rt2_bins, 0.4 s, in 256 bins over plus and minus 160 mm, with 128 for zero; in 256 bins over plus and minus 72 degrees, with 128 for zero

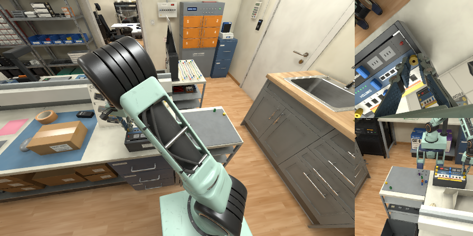R 485 309 136, 0 0 -100, 41 91 0, 18. Base. Camera -1 118 676, 67 -14 -72, -21 -98 0

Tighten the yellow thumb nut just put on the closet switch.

0 128 128 128 127 128 41 255 128 128 128
